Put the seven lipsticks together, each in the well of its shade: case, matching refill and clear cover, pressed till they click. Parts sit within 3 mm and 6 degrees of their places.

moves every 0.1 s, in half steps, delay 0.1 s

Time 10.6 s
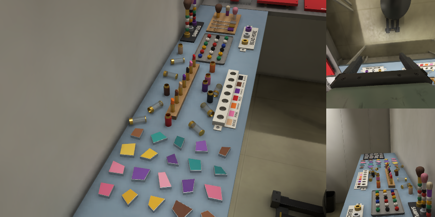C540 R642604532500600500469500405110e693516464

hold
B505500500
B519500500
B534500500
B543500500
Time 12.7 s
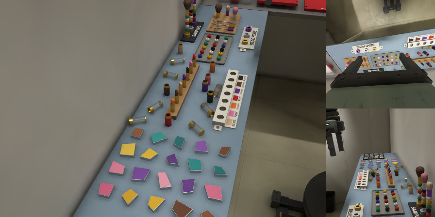C540 R585614542489599507461502408110e655524481

R383540511507508513500
R383542509507506513500
R383542509505506513500
R385544510505508513460
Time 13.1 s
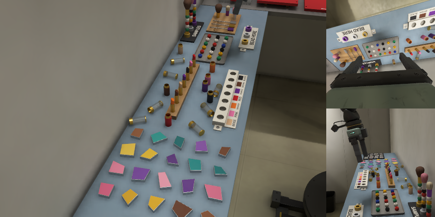C540 R559623544481597512456502410110e639534487

R387546510507508513460
R387546510507506513460
R387550512505506511460
R390554513505508511465
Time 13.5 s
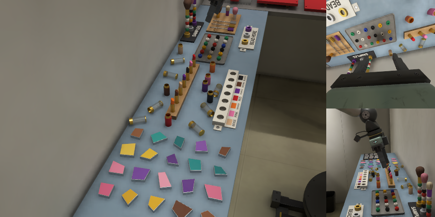C540 R534633546473595517451502413040e622549490

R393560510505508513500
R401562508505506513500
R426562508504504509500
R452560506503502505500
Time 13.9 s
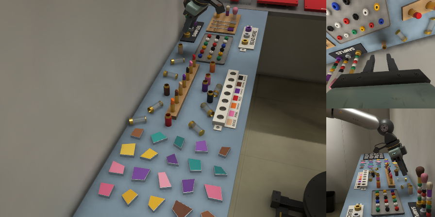C540 R513647547467592521446500416034e609570492

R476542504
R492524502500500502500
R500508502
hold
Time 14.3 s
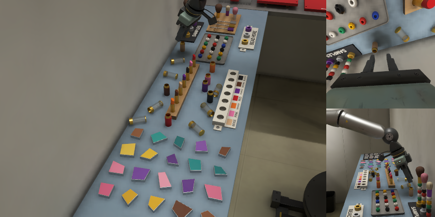C540 R510654548466591522446500416034e607576493

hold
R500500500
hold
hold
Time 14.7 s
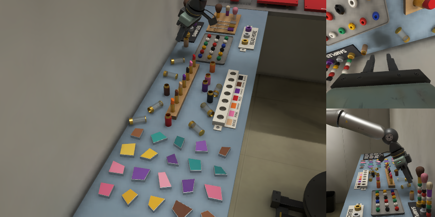C540 R510654548466591522446500416034e607576493

R505492511500508500500
R511488526500516500500
R519494543500524500500
R523506552500530500500
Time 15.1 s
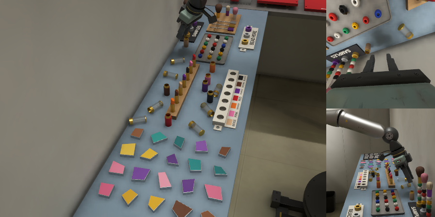C540 R513652555470591527434500424034e607577494

R520516547500526500500
R514520532500518502500
R506520517500510502500
R501512506
